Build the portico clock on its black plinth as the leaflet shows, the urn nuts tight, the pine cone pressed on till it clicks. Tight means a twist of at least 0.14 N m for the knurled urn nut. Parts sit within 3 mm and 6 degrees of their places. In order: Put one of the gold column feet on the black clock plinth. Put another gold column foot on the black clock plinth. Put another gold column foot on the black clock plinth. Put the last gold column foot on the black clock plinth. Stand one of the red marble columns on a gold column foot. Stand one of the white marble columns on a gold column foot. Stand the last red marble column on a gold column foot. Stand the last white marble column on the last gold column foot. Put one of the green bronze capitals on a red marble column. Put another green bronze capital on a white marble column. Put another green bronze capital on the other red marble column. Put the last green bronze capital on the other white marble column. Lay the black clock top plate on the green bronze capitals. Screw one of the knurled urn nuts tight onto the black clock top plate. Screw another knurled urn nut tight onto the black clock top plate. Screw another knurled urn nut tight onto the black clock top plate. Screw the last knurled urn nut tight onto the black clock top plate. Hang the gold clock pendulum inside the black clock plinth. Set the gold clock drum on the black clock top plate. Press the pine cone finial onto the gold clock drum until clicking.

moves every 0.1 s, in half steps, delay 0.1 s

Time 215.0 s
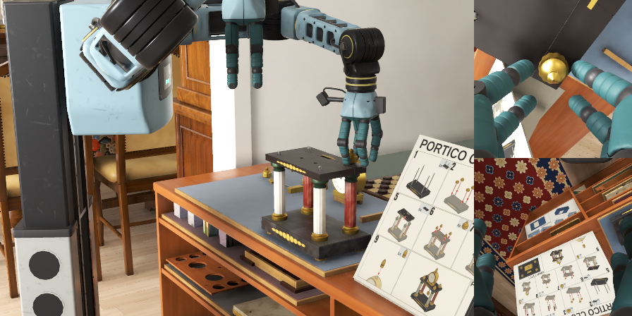C515 R501547555500600500502500600112t519434631i519566631m481566631r481434631e470520491 L559600628500600500531500595032t518524631i519476631m481476631r481524631e520536693

L499500518500400500500
L498500512500436500500
L496500507500468500500
hold
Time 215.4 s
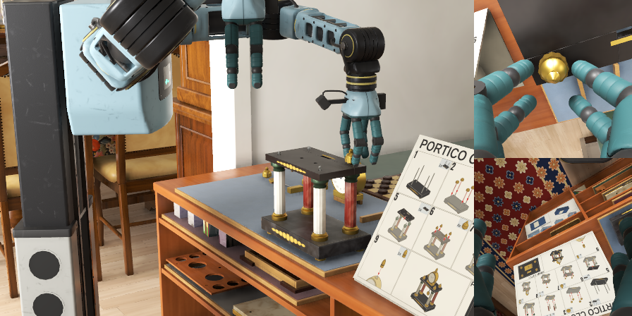C515 R500546555500600500502500600112t519434631i519566631m481566631r481434631e470520491 L559600630500600500477500597032t518524631i519476631m481476631r481524631e519536695

hold
L499498502
Lt500494500i500506500m500505500r500495500
Lm500509500
Li500506499m500504500
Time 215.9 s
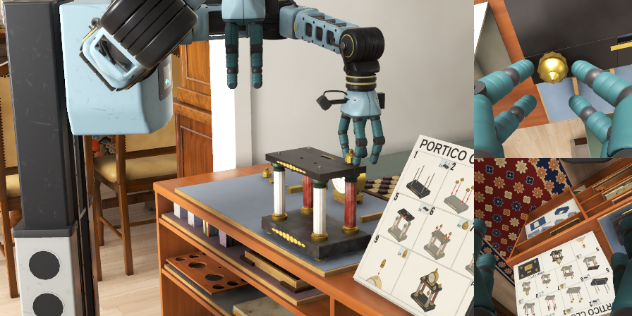C515 R500547555500600500502500600112t519434631i519566631m481566631r481434631e470520491 L559600630500600500475500597027t518521631i519478632m481478631r481522631e519535695

Lt500497499i500506499m500504500r500495500
Lt500499499i500501499m500503500r500495500
Lt500493498i500510497m500508498r500492498
Lt500481492i500527487m500525488r500476488
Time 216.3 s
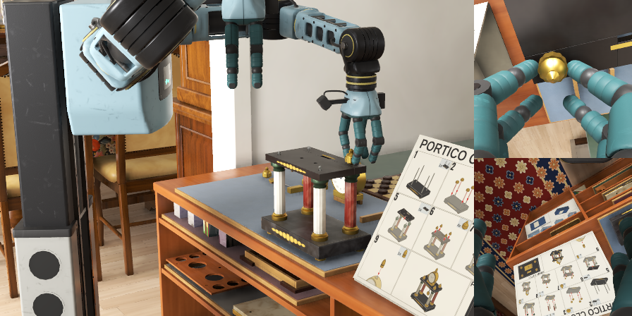C515 R501547555500600500502500600112t519434631i519566631m481566631r481434631e470520491 L559600630500600500475500597023t518519631i519480631m481484631r481516631e519536695

Lt500471485i500541475m500537476r500464476
L497498501500506500500i500541474
L496498495500532500500t500474487i500538477m500523484r500477484
L495498488500564500500t500477489i500536480m500521487r500479487
